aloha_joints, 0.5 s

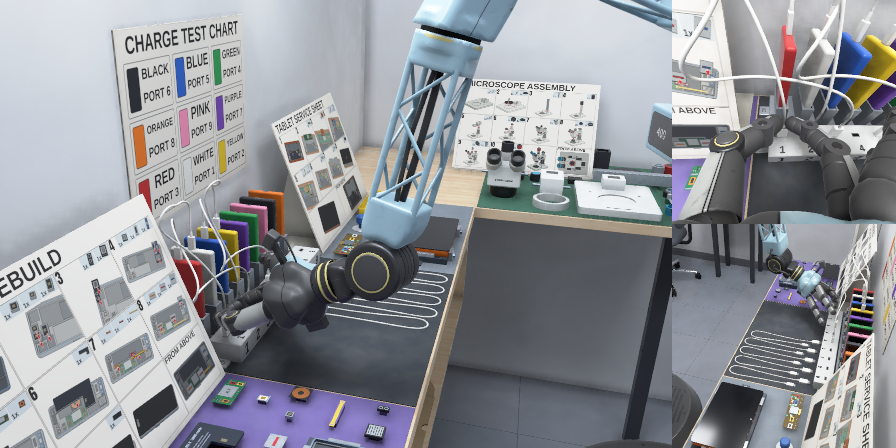R joints -25 66 -2 100 48 -52 75, 870 170 78, 84 -28 -46, -29 -96 6, 1, tips 0 -13 176, 30 126 155, 0 11 178, -30 126 155. Torso joints 598. Base. Camera 640 1054 574, 7 -93 -36, -100 -8 1
[-0.428, 1.150, -0.026, 1.746, 0.846, -0.908, 1.310, 0.01, 0.000, -0.013, 0.176, 0.030, 0.126, 0.155, 0.000, 0.011, 0.178, -0.030, 0.126, 0.155, 0.598, 0.000, 0.000, 0.000]

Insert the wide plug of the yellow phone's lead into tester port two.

[-0.427, 1.164, -0.025, 1.736, 0.842, -0.911, 1.314, 0.00, 0.000, -0.013, 0.176, 0.030, 0.126, 0.155, 0.000, 0.010, 0.179, -0.030, 0.127, 0.155, 0.598, 0.000, 0.000, 0.000]
